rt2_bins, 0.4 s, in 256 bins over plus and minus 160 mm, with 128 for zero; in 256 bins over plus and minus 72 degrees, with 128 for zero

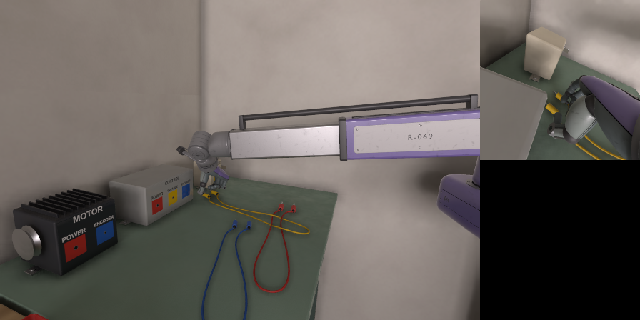R 781 -251 19, 23 -10 -97, -40 -92 0, 9, tips 18 28 104, 18 67 105, 6 36 87, -9 31 78, -18 32 70. Base. Camera 541 627 348, 14 -96 -22, -99 -16 3

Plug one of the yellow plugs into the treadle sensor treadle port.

0 130 126 115 128 128 130 230 128 128 128 128 128 128 128 128 128 128 128 128 128 128 128 128 128 128
